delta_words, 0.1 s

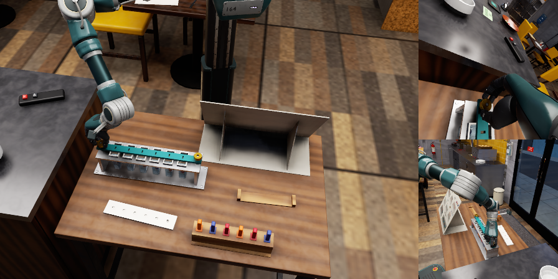R -335 974 824, 0 100 -1, -86 1 52, 18, tips 13 29 124, 24 62 124, 5 63 124, -10 40 60, -21 40 54. Base. Camera 1099, 3 75 66, 100 -4 0

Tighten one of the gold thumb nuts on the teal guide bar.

R left 1 near 1 cw 29 close 15t506525491i498489497m500488495r500501497l500500498 B500500500
